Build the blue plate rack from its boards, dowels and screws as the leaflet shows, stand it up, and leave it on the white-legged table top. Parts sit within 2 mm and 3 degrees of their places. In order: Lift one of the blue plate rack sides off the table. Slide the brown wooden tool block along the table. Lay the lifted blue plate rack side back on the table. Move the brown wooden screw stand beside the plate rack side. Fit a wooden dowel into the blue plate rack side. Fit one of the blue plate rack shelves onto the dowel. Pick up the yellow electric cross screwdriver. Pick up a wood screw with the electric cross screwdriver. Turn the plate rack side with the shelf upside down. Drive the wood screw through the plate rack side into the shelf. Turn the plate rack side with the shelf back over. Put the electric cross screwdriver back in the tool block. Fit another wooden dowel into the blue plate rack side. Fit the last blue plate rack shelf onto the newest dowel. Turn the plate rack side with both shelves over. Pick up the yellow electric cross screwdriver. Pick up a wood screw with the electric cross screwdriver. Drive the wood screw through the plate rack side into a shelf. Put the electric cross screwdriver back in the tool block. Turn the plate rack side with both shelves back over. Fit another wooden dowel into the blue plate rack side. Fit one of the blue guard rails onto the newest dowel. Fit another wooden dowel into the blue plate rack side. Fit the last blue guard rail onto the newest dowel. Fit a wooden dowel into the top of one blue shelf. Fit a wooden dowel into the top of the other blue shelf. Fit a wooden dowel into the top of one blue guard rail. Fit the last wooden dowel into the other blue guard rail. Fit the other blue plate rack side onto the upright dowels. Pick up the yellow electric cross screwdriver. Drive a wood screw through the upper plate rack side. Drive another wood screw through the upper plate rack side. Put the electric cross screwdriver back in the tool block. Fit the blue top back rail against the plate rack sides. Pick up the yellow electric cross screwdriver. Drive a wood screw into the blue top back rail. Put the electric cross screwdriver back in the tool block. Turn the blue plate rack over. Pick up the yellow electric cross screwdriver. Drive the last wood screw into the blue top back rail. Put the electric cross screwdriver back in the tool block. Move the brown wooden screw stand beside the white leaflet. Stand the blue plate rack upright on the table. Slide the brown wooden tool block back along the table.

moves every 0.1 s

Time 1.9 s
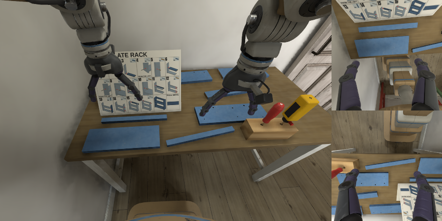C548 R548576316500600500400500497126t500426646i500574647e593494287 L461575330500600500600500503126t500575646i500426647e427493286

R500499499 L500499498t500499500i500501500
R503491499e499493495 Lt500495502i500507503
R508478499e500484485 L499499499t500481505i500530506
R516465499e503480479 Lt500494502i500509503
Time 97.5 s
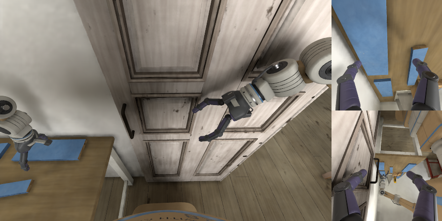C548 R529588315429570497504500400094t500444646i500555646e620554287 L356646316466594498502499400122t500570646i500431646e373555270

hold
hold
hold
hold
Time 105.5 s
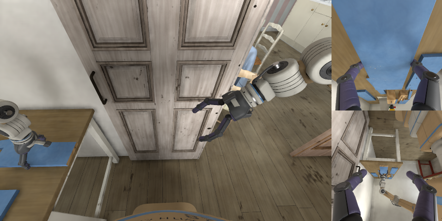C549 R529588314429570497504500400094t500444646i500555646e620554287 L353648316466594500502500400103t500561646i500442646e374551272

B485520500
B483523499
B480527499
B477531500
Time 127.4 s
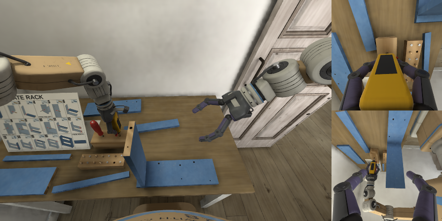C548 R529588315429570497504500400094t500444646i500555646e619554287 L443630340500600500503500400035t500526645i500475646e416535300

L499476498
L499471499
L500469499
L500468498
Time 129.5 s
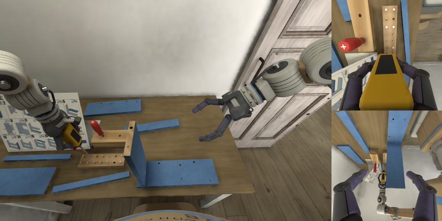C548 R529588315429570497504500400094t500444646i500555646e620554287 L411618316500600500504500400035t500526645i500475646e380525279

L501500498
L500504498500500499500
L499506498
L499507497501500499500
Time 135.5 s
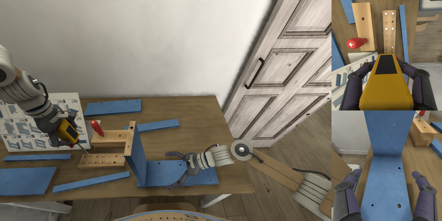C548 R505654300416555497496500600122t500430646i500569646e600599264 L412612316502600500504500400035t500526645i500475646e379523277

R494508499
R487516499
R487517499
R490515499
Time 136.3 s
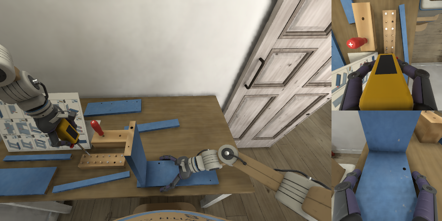C548 R498665300416555497496500600122t500430646i500569646e590602266 L412612316502600500504500400035t500526645i500475646e379523277

hold
Rt500507500i500494500
hold
Rt500505500i500495500
Rt500502500i500495500
R501499499t500497500i500495500
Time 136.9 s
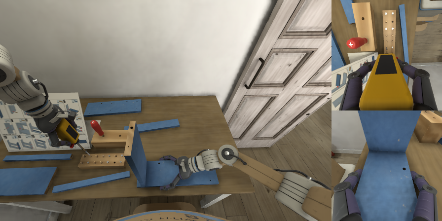C548 R498665300416555497496500600108t500436646i500561646e590602266 L412612316502600500504500400035t500526645i500475646e379523277

Rt500498500i500499500
Rt500515503i500476502
Rt500534501i500451496
Rt500546497i500434486
hold
Rt500546495i500433483
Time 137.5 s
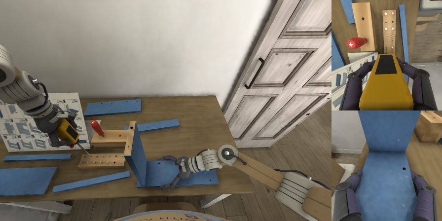C548 R498665300416555497496500600102t500440647i500559647e590602266 L412612316502600500504500400035t500526645i500475646e379523277

hold
Rt500545495
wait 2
R501482499
R501466501501500501500
R499460509506500502500
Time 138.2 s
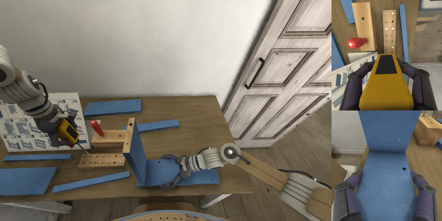C548 R498658300416555497497500600102t500440647i500559647e593601265 L412612316502600500504500400035t500526645i500475646e379523277

R500464516511500501500
R500465522514500501500
R500467526516499502500
R500469533521499502500
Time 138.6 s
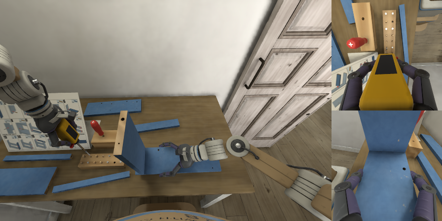C548 R498646308416554506496483599102t500440647i500559647e597599267 L412612316502600500504500400035t500526645i500475646e379523277

R500469542527500502500
R499469546532500502500
R499470546534500502500
R500469542534500502500
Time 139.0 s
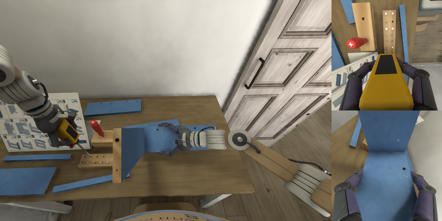C548 R497633329415543529496439579103t500439646i500559647e596597270 L412612316502600500504500400035t500526645i500475646e379523277

R500469538534501502500
R500469532534501502500
R500470525533501502500e496500505
R500469519533501502500
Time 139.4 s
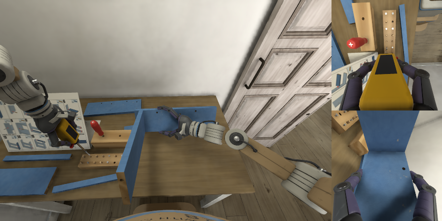C548 R496621343414524545497410543103t500438646i500558647e595597271 L412612316502600500504500400035t500526645i500475646e379523277

R501470512532500502500
R501469505532500502500
R501469498531500502500i500435484
R501468491532500502500 L501498498
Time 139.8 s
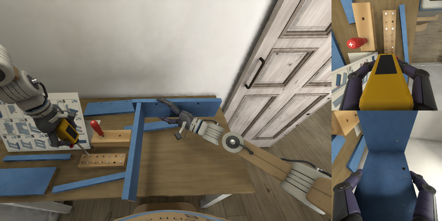C548 R496608348414497550499400492103t500438646i500557647e594598270 L412611316502600500504500400035t500526645i500475646e379522277

R501468484532500502500
R501469477531500503500
R501468471531500503500
R502467465531500502500
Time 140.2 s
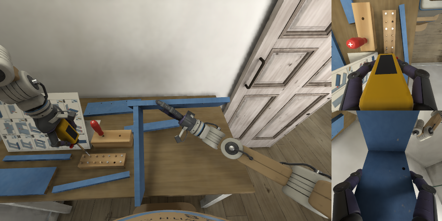C548 R496595340414470542501417444103t500438646i500557647e595599268 L412612316502600500504500400035t500526645i500475646e379522277

R502466460532500502500
R502465454533499502500
R502468452532499502500
R502476453529499502500e512492504
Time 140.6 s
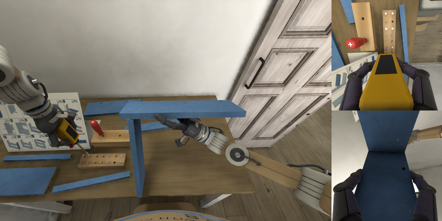C548 R497579319415451519502460408103t500438646i500558647e601597268 L412612316502600500504500400035t500526645i500475646e379523277

R502485458525499502500e509492504
R501493468518499501500e505495503
R501497474514499501500e503496503
R501502479512499501500
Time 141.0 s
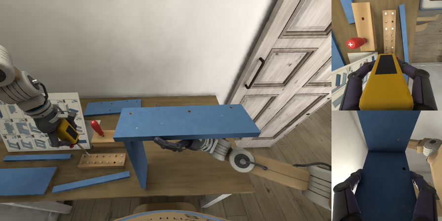C548 R497576306416447504503488401103t500438646i500558647e604594269 L412612316502600500504500400035t500526645i500475646e379523277

R501504481511499501500
R501503488506499500500
hold
R500497498
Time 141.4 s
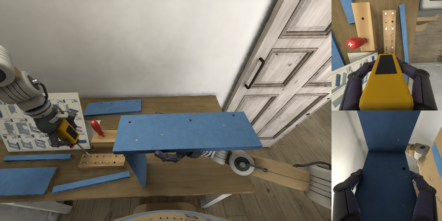C548 R498579299416446497504500400103t500439646i500558647e605594269 L412612316502600500504500400035t500526645i500475646e379523277

hold
hold
hold
hold
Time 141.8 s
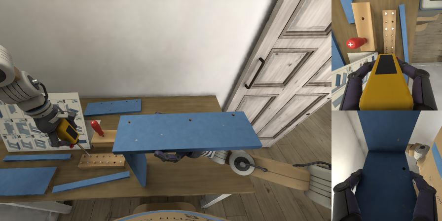C548 R497579299416446497504500400103t500438646i500558647e605594269 L412612316502600500504500400035t500526645i500475646e379523277

hold
hold
R501495499 L501495499
R501489499e498495498 L501489499e499503502
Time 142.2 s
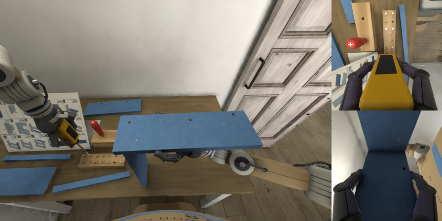C548 R497578299416446497504500400103t500439646i500558647e605594269 L412611316502600500504500400035t500526645i500475646e379522277

R500480499e497488495 L501481499e497504502
R500474498e497483495 L501475498e498500502
R500470498e498481497 L501471498e500492502
R501474498e498482498 L501474498e501485502
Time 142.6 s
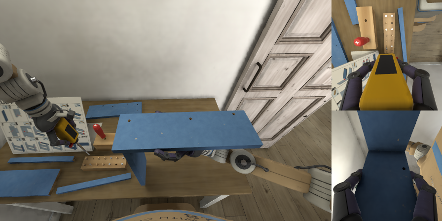C548 R497577299416446497504500400103t500439646i500558647e604595267 L412610316503600500504500400035t500526645i500475646e377530277

R501477499e498482498 L501477499i500551466e502481503
R501477499e497482498 L501478499e502479503
R500476499e497482498 L501477499e502479502
R500480498e496483498 L502480498e502481502
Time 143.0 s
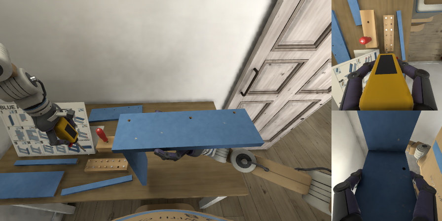C548 R497577299416446497504500400103t500439646i500558647e604596265 L411610316502600500504500400035t500526645i500475646e377530277

R501488498e496487498 L502488498e502487503
R501494499e497495498
hold
hold
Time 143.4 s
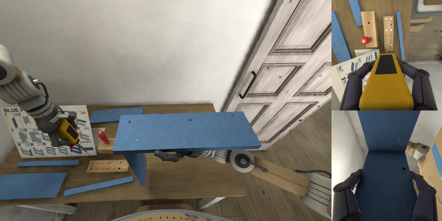C548 R497579300416446497504500400103t500439646i500558647e603598264 L412612316502600500504500400035t500526645i500475646e377531277

hold
hold
hold
hold
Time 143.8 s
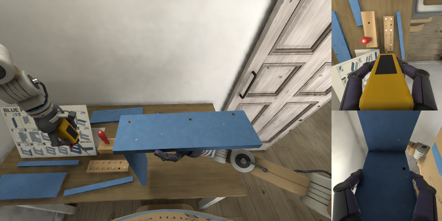C548 R497579299416446497504500400103t500439646i500558647e603597264 L412612316502600500504500400035t500526645i500475646e377531277

hold
B496495500
B487485499
B479476498
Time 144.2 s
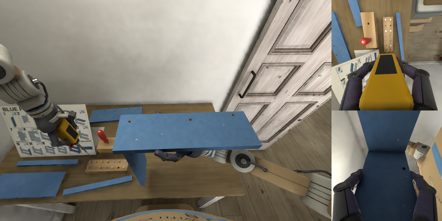C549 R498579299416446497504500400103t500438646i500558647e605597263 L412612316503600500504499400035t500526645i500475646e379531276

B476473497
B479476497
B487485499
hold
